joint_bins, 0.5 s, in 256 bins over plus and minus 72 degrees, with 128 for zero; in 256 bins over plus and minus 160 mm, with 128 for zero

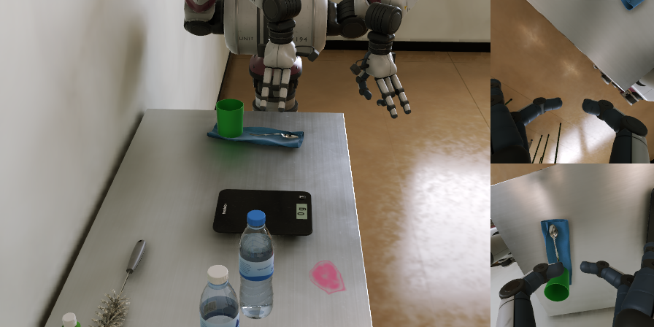R joints 154 -6 43 72 -24 -74 54, 584 26 1063, 0 0 -100, 99 -16 0, 22, tips 0 -21 129, 23 102 129, 0 19 130, -23 101 131. L joints 170 40 26 115 -50 -66 74, 500 280 1008, -1 -1 -100, -81 -58 1, 27, tips 0 23 129, 23 -102 129, 0 -22 130, -23 -103 129. Torso joints 137. Camera 2088 52 1748, -86 -7 -51, -7 100 -1

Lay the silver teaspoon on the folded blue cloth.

done
